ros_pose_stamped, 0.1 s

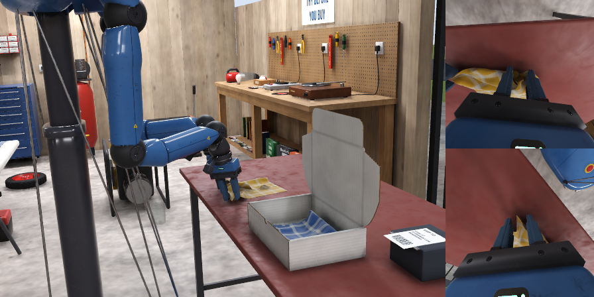R 384 -89 26, 20 0 -98, -79 59 -16, 30. L 387 58 26, 20 0 -98, 22 98 5, 30. Base. Camera -19 -1519 527, 25 94 -22, 96 -27 -5
right_pose: {position: {x: 0.3844, y: -0.0887, z: 0.0260}, orientation: {x: -0.449, y: 0.888, z: -0.046, w: 0.088}}
right_gripper: {position: 0.0299}
left_pose: {position: {x: 0.3871, y: 0.0579, z: 0.0265}, orientation: {x: 0.110, y: 0.989, z: 0.012, w: 0.099}}
left_gripper: {position: 0.0297}
base: {forward: 0.0000, left: 0.0000, turn_left: 0.000}

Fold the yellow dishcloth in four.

right_pose: {position: {x: 0.3872, y: -0.0893, z: 0.0527}, orientation: {x: -0.456, y: 0.884, z: -0.045, w: 0.089}}
left_pose: {position: {x: 0.3903, y: 0.0588, z: 0.0532}, orientation: {x: 0.128, y: 0.987, z: 0.010, w: 0.099}}
